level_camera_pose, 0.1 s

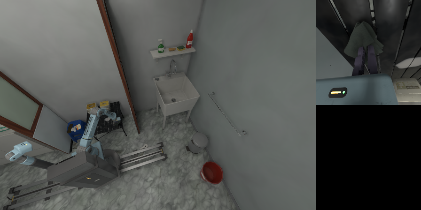R -618 1583 860, 1 100 1, -95 1 -30, 8. Base. Camera 2057, 0 80 60, 100 0 0
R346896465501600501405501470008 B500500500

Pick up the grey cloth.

R347896465501600501404501470000
